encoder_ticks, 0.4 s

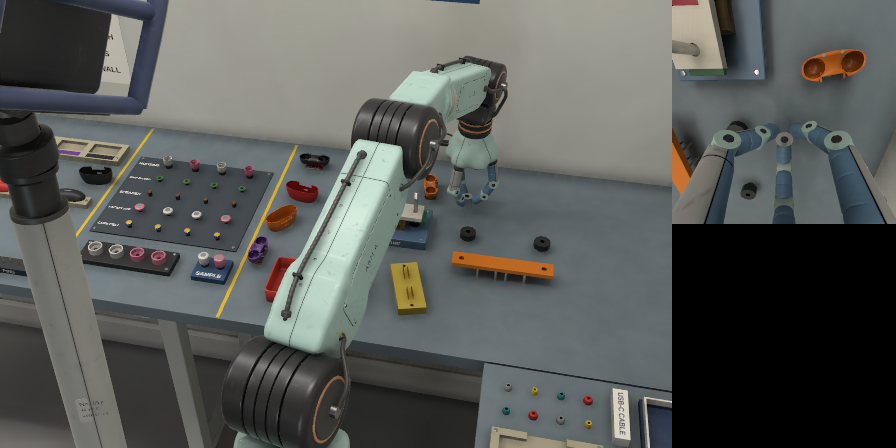R joints 34 52 50 6 70 14, 530 -374 48, -1 0 -100, 64 -77 -1, 15, tips 0 -15 146, 14 8 147, -13 8 146. Torso joints 192. Base. Camera -628 -8 1002, 76 -7 -65, -12 -99 -2
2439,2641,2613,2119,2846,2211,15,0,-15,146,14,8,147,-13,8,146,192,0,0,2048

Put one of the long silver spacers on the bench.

2435,2655,2631,2119,2809,2208,0,0,-11,144,7,4,143,-6,3,143,192,0,0,2048
